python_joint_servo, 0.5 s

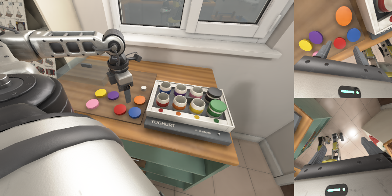R joints 150 70 -120 122 -60 102 -129, 310 -290 285, 0 0 -100, 0 -100 0, 110. L joints 82 99 -85 132 -90 87 19, 277 379 109, 0 0 -100, -24 -97 0, 70. Torso joints 391. Base. Head 46 45. Camera 97 58 446, 49 50 -71, 72 -70 0
right.servo_j([2.612, 1.214, -2.102, 2.136, -1.044, 1.783, -2.257])
right.gripper.move(0.110)
left.servo_j([1.439, 1.728, -1.476, 2.301, -1.579, 1.526, 0.333])
left.gripper.move(0.070)
torso.move(0.391)
base.move(0.000, 0.000, 0.000)
head.move(0.797, 0.791)

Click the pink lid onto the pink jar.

right.servo_j([2.611, 1.215, -2.103, 2.138, -1.047, 1.780, -2.256])
left.servo_j([1.451, 2.110, -1.582, 2.208, -1.589, 1.442, -0.143])
